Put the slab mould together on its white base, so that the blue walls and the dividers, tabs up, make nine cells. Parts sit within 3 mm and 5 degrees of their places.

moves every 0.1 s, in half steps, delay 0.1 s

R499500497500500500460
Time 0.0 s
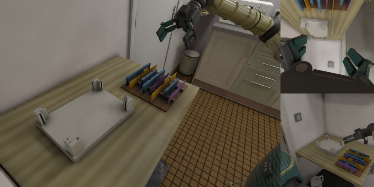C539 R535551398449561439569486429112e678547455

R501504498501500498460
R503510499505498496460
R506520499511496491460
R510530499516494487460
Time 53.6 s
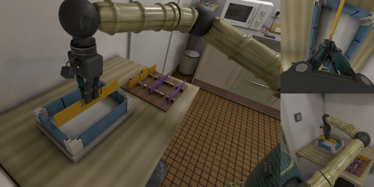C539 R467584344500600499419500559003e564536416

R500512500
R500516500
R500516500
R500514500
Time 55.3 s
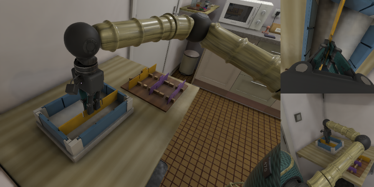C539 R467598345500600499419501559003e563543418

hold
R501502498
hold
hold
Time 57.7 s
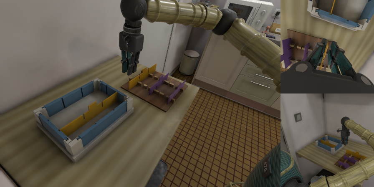C539 R498584394499600499419500559016e606540446

R554508589e575516529
R552518583e574518526
R544532571e563520521
R532540553e543524515
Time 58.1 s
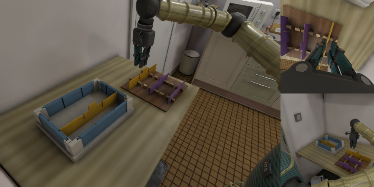C539 R510586414499600500419500558016e623544453

R518534531
R508522513
hold
R500500500
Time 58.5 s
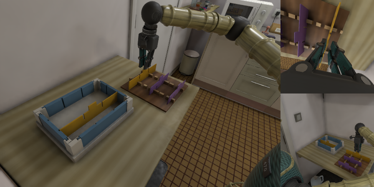C539 R515593422500600500419500558016e630548455

hold
hold
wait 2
R499500497
R498498496
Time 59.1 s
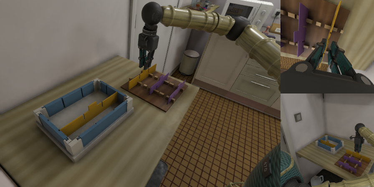C539 R515593422500600500419500558016e630548455

hold
hold
hold
R502512501
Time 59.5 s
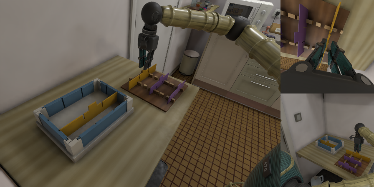C539 R514593422500600500419500558016e630547455

R502526501
R500540500
R499548497e502522504
R499542497e502524504
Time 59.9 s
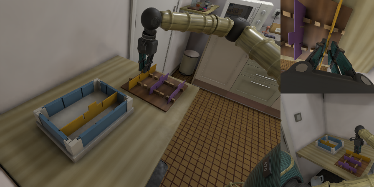C539 R515599422500600500419500559016e630549455

R501528498
R501512498
hold
R498500499
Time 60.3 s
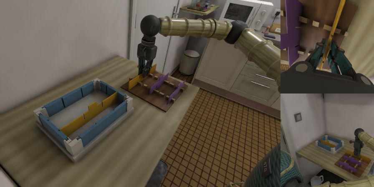C539 R515605422500600500419500558016e630552456

R500500500500500500484
hold
hold
hold
hold
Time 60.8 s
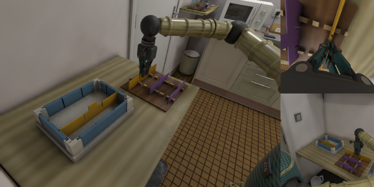C539 R515605422500600500419500558003e630552456

hold
R498486499
R498470499
R499448497
R501430498e498476496
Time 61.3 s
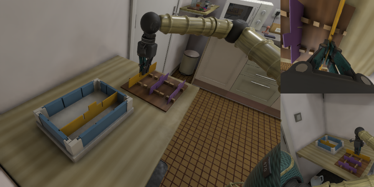C539 R515601422500600500419500558003e630551455

R499416497e496474495
R496414495e488470492
R485428483
R473452468
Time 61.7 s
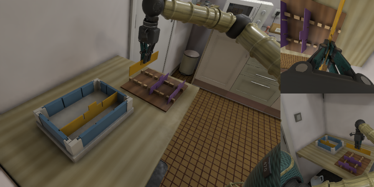C539 R514583421500600500419500559003e629545454

R457476449
R444494436e432488479
R435500425e421492474
R429500419e416490468
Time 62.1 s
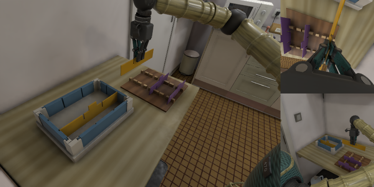C539 R504579410500600500419500558003e618540450

R429498416e415488462
R429500416e417488459
R429500416e416492456
R429498416499502502500e417492451
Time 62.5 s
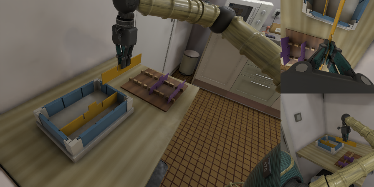C539 R488579391500600500419500558003e599537442

R429500416e418492447
R430500417e420494444
R430498417e423490439
R430498417e424492434
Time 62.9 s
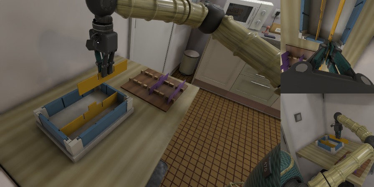C539 R472579373500600500419501559003e580535430

R434500422e430496436
R440504431e438502442
R455512448e454504454
R470522466e468512472
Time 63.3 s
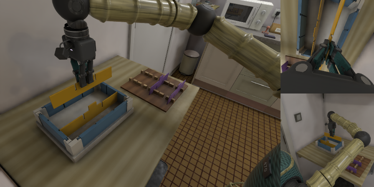C539 R458579357501600500419501559003e564535416

R485524483
R495520497
R500510500
hold
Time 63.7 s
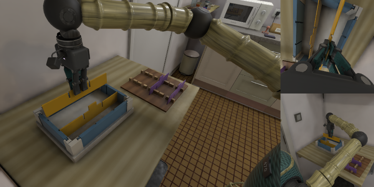C539 R455584353500600500419500559003e560537412

hold
R500506500
R500512500502500501500
R500516500
R500514500
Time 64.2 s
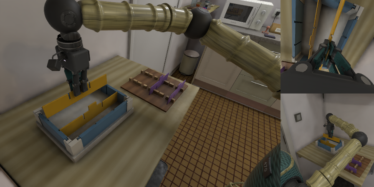C539 R455586353499600500419500559003e560537412

R502514501
R502510501
R501506498
hold
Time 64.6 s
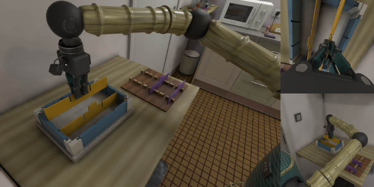C539 R455589354499600500419499559003e560538413

hold
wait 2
R500506500
R500514500e499510502
R500526500e498518503
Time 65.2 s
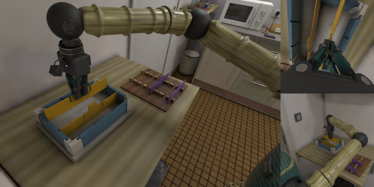C539 R455590353499600500419499559003e560539413

R500534500e497524505
R500536500
R500532500
R500522500
